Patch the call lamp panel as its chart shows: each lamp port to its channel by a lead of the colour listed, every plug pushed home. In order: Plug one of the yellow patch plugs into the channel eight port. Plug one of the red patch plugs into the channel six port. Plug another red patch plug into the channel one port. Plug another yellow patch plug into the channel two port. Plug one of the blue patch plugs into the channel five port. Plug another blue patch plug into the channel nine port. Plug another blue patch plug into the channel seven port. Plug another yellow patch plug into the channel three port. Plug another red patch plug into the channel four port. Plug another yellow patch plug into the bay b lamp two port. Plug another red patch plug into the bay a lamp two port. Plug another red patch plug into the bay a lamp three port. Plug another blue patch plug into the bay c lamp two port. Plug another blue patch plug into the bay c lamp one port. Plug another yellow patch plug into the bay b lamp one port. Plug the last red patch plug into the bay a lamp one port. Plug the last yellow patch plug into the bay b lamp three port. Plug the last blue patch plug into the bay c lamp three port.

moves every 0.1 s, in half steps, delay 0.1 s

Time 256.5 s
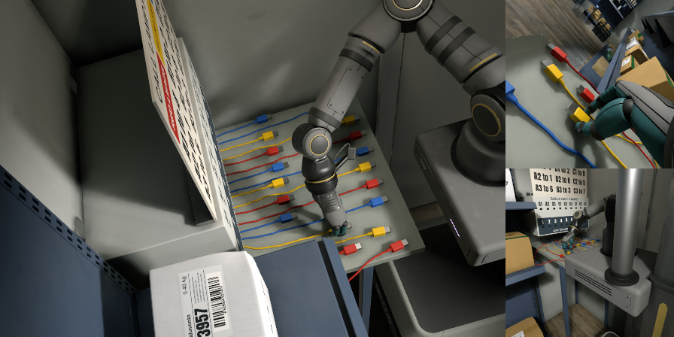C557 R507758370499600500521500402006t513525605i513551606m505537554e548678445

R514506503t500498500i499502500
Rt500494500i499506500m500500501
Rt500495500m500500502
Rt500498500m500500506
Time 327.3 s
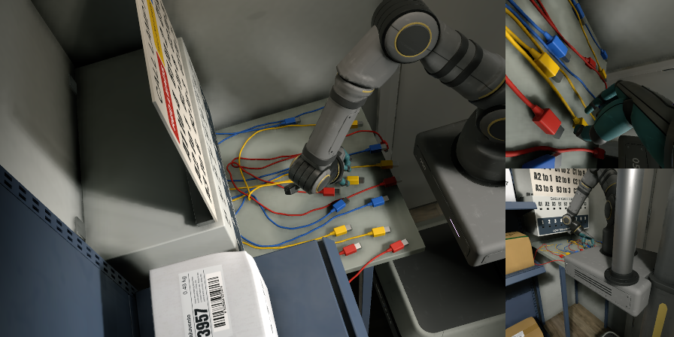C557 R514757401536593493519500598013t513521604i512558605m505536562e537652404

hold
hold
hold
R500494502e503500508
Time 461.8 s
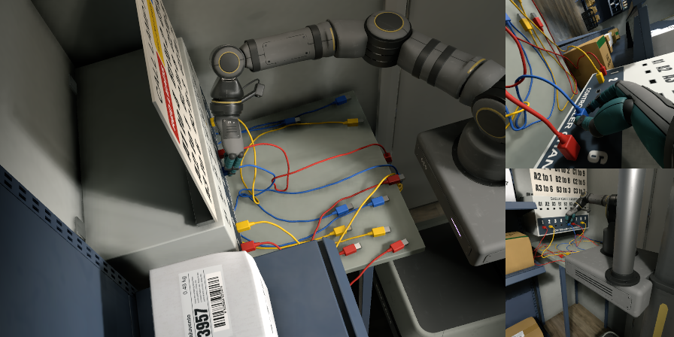C557 R453724394465593486522493403001t519532604i514553607m505537553e536692438

hold
R488502499t500531483i506461478m500501499
R490502499t499514495i501482494m500500499
R496502496t499500500i500501500m500499500
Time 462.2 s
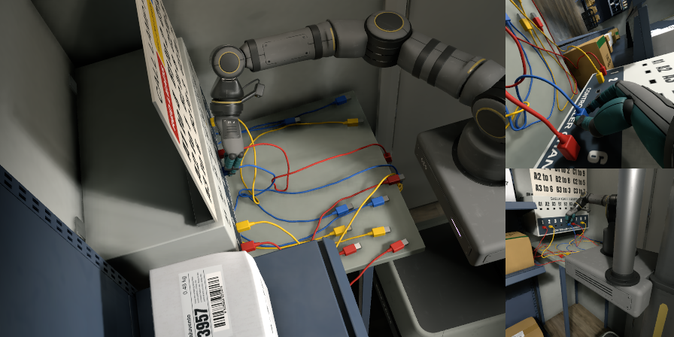C557 R453724394465593486522493403001t519531604i514553607m505538553e536692438

R500504496t499500500m500499501
R506502496t499500500
R512502495
R512500497t500499499i500502499
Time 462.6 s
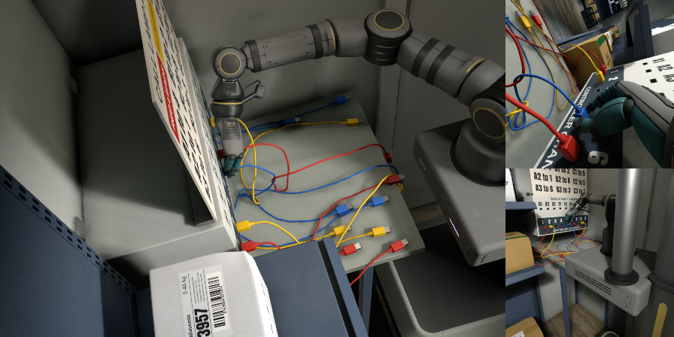C557 R453724394464592486521494402005t519528605i514555607m505537554e537692439

R512496497t498494499i499506499m500500503
R516488501t497492499m500500505
R522476505t495492499i499503499m500500505
R537462510502502498500t496497500i499500499m500500505
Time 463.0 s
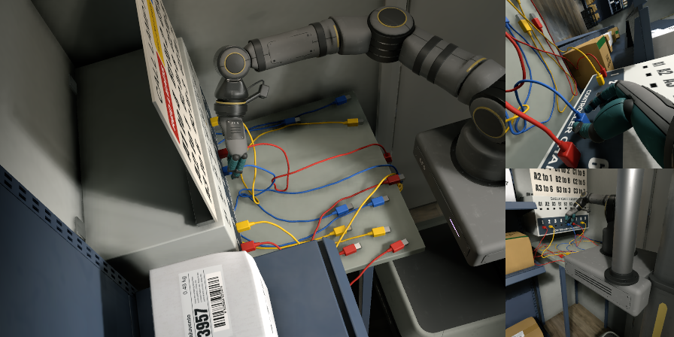C557 R455724393464592486521494402014t516521604i513559606m505537557e539692441

R549454513502506494500m500500504
R557454518505516486500t499502501m500500502
R558462524508528475500i500499500m500500502e546462527
R552478529514540465500e539456517
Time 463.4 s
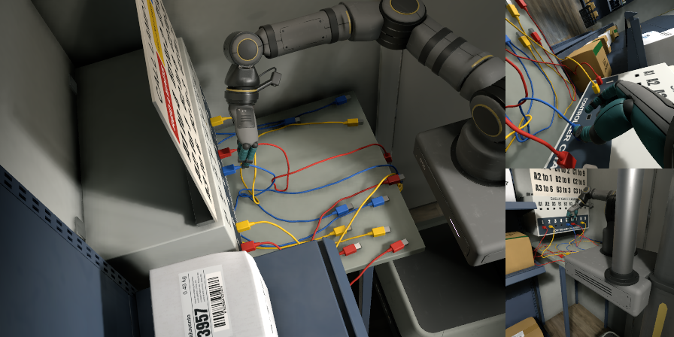C557 R462717396467594489516494401015t513520604i513559605m505536561e544688445

R546492531517552459500e537452512
R542500533519560455500e530446504
R540504535519566455500e532444502
R541506537519570457500e532444498
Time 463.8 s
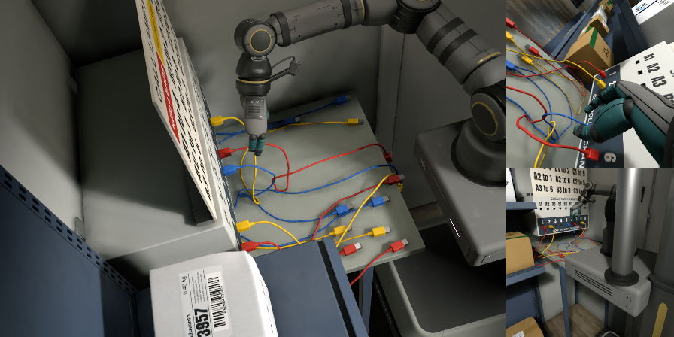C557 R471716401487599504488503401014t513521605i513558605m505536562e550681447

R539508538519572461500
R539508538520574465500
R539510538520576467500
R537510540520576471500
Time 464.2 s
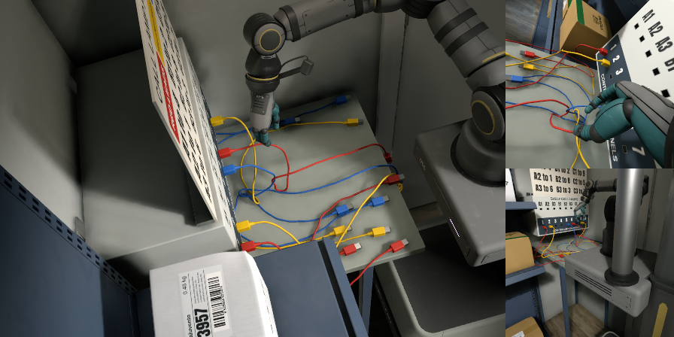C557 R478717407512598515454519413014t513521605i513558605m505536563e555672447

R535512542520578473500e533446484
R527514544521578479500
R521516547519580481500
R513520551519580485500
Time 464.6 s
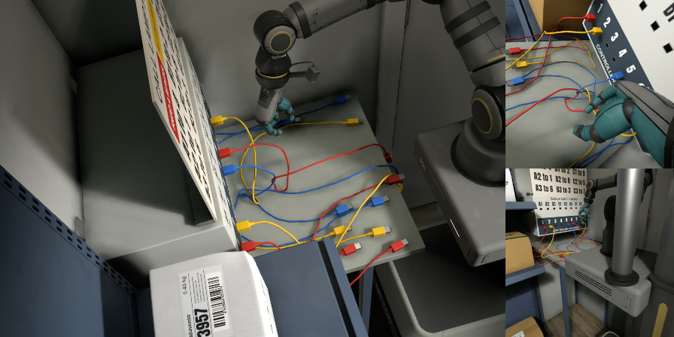C557 R484719414533593515426535442014t513521605i513558605m505536563e561663444

R508522554519582489500
R502524556520582493500e508464473
R500526556520582497500e504468474
R498526558520582501500e502470474
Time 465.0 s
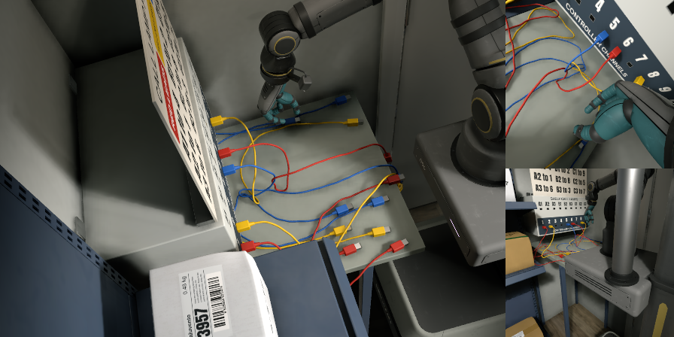C557 R485722422544590507412544483014t513521605i513558605m505536563e563656440

R498526558520582505500e502470470
R498526558521580509500e500470468
R500524556521580513500e500472468
R500524556521580517500
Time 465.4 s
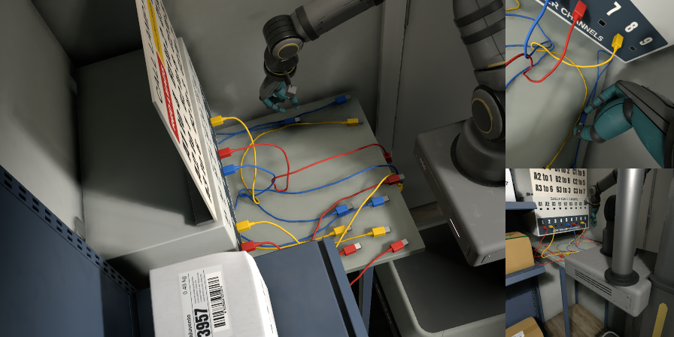C557 R485727431543590497413542527014t513521605i513558605m505536563e563652436

R502524556519580519500
R502526554520578523500
R501528550520578527500
R501532544520576531500
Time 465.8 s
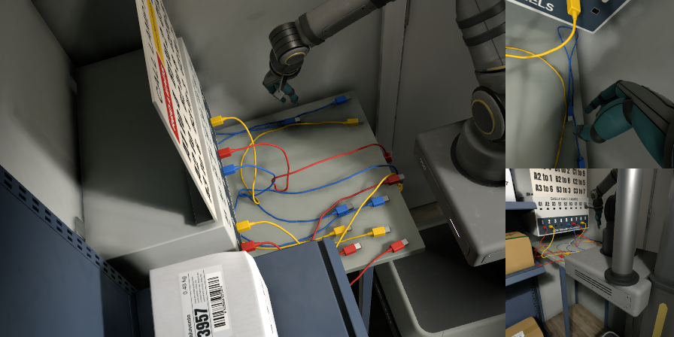C557 R485731439531595491430529565014t513521605i513558605m505536563e563648431

R500536538520574533500e482492475
R498544528520570535500
R495554518518566535500
R493564509516554533500
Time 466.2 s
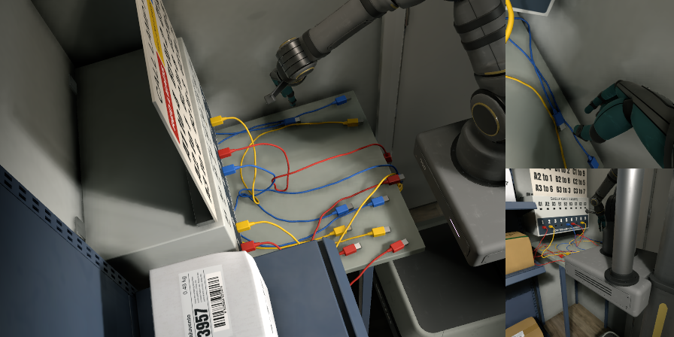C557 R485737445511599493458511590014t513521605i513558605m505536563e560646426

R490568503512542527500
R490560501509526517500
R492546501505514510500
R494528500
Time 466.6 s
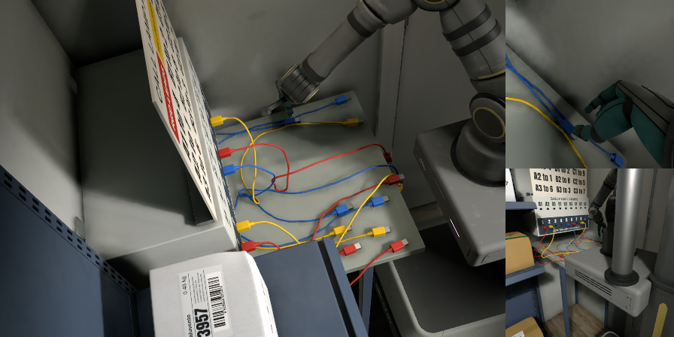C557 R483747446496600498478501597014t513521605i513558605m505536563e554649426

hold
hold
hold
hold
R502510496508504501500
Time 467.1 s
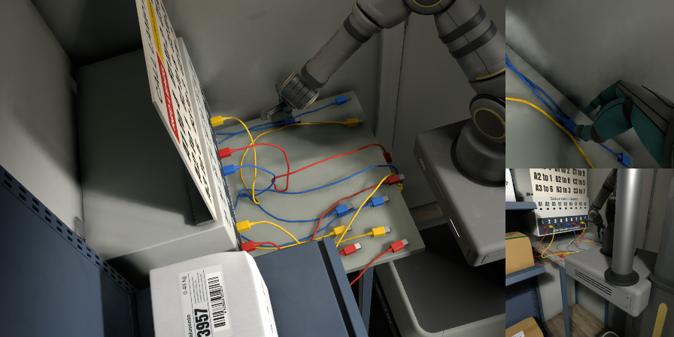C557 R482750446495600499479500598014t513521605i513558605m505536563e551651426

R503520492516508503500
R503536492520510505500e466526496
R502544494520508505500t500503500i500498500e462532500
R502542498t500505500i500496500
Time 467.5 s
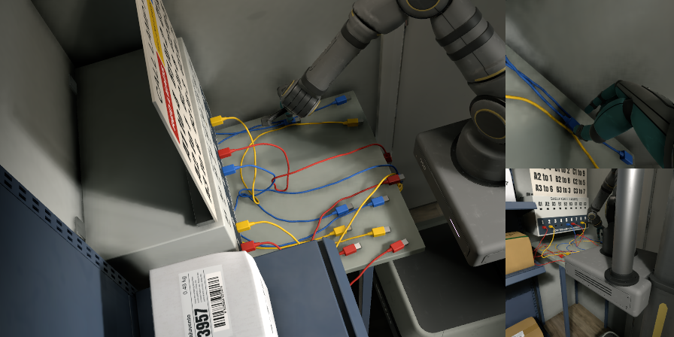C557 R483752445494600505482494598014t513521605i513558605m505536563e548653425

R500534500508502501500t500505500i500496500
R500522500t500505500i500495500
Rt500505500i500495500
Rt500505500i500495500
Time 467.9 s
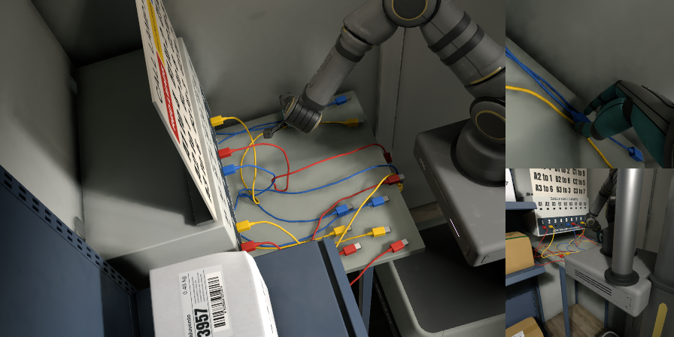C557 R483758445493599511484488598007t513526605i513554605m505536563e544657426

Rt500503499i500497499
Rt500509497i501491497m500500499
Rt501515495i502486495m500500497
Rt501516495i502484495
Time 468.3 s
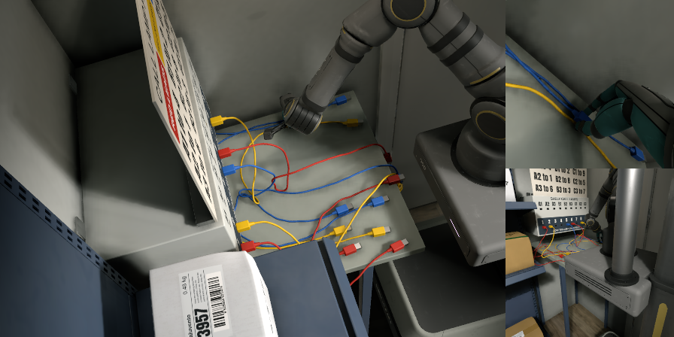C557 R483758445493599511485488598004t513527605i513552605m505536562e544657426

Rm500500497
Rm500500497
R500496500
R502490498m500500497
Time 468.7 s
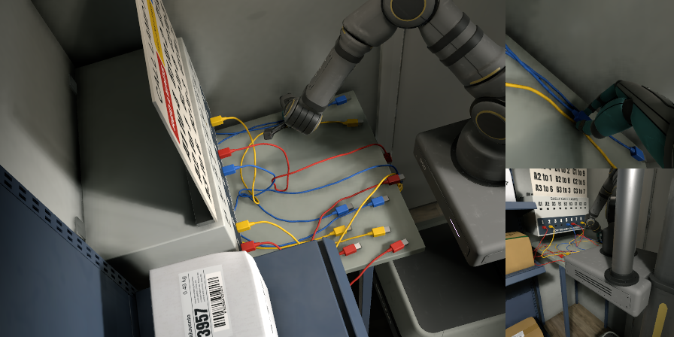C557 R483758445493599511485488598003t513528605i513551606m506537558e544657426

R510480493
R525470486498500500500
R544468475496502498500m500500498
R566472462492502499500
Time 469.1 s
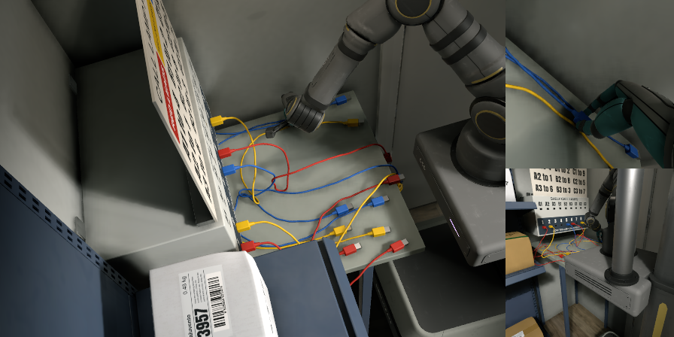C557 R485756444493599511484488598003t513528605i513551606m506537556e546655425

R581484449492502499500
R588494442490502497500m500501498
R590506434490502497500e535466478
R586514430488502497500
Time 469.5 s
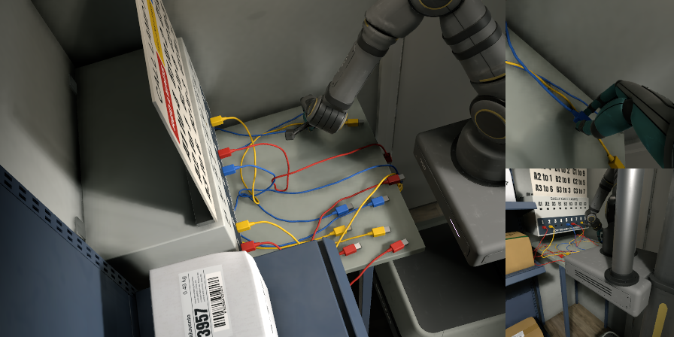C557 R497753436493600506485493599004t513528605i513551606m506537554e552647421

R575522427490502497500
R559526426490502497500
R540524435
R525520452
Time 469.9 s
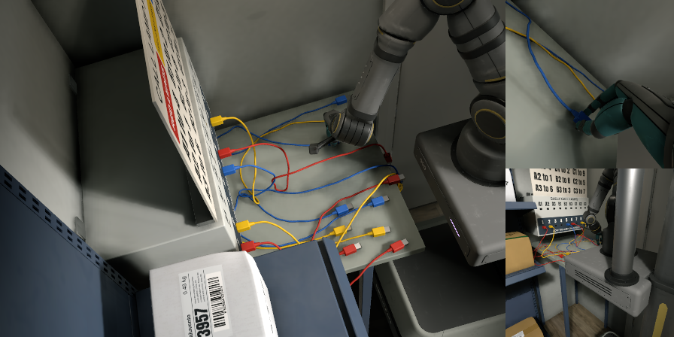C557 R508756425494600501486498599004t513528605i513551606m506538553e555644418

R512512471
R505506486498500500500
hold
hold
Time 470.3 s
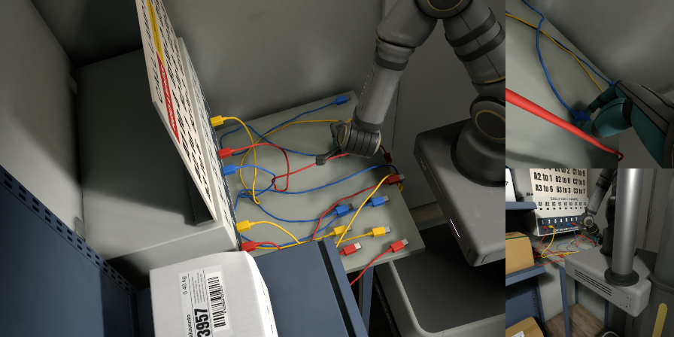C557 R511758420495600500486500599004t513528605i513551606m506538553e553645417

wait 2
Rt500508498i501493498
R500502500t501500500i500499500
Rt500499500i500501500
Rt500499500i500502500
